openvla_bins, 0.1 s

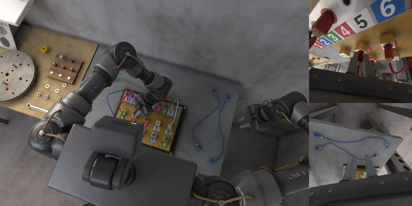R 410 94 1044, -26 32 91, 12 95 -30, 21. L -101 58 1199, -50 50 71, 45 85 -29, 13. Base. Camera 1238, -4 -30 -95

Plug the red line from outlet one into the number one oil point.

128 128 128 128 128 128 49 129 128 129 128 128 128 54 128 128 128
